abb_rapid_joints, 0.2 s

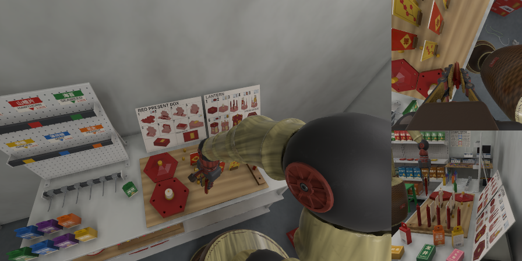R joints -16 -10 33 122 -2 34 74, 378 93 199, 1 -2 -100, -83 -55 1, 15. Torso joints 256. Camera 53 184 945, 66 -7 -75, -11 -99 0
MoveAbsJ [-15.8,-9.8,33.3,122.3,-1.9,34.0,73.7], vmax, fine, tool0;
g_MoveTo 15.3;
Set_torso [255.7];

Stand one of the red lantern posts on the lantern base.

MoveAbsJ [-24.5,-8.7,33.4,121.3,0.0,33.8,77.2], vmax, fine, tool0;
g_MoveTo 7.9;
